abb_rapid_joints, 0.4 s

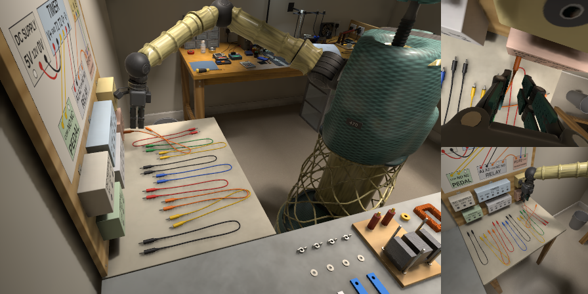R joints 136 58 31 85 -72 -67 41, 798 -608 120, 16 -8 -98, -45 -89 0, 24. Torso joints 574. Base. Camera 1171 255 676, -56 -57 -61, -73 69 3
MoveAbsJ [135.5,58.1,31.0,85.2,-72.5,-67.4,41.0], vmax, fine, tool0;
g_MoveTo 24.5;
Set_torso [573.8];
Set_base [0.0,0.0,0.0];

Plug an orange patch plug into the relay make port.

MoveAbsJ [145.7,66.8,26.8,96.1,-75.5,-75.1,43.5], vmax, fine, tool0;
g_MoveTo 78.0;
